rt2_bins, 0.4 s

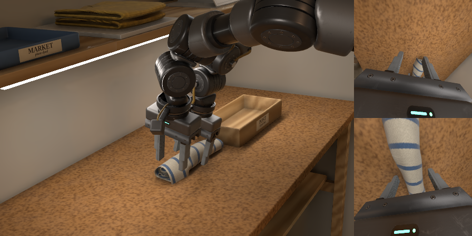R 682 -85 33, 23 -8 -97, 91 -33 25, 76. L 676 127 110, 13 -19 -97, 92 -33 19, 50. Base. Camera 407 1096 560, 24 -91 -33, -97 -24 -4

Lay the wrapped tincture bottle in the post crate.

0 128 128 127 127 129 128 171 128 128 128 128 128 128 139 128 128 128
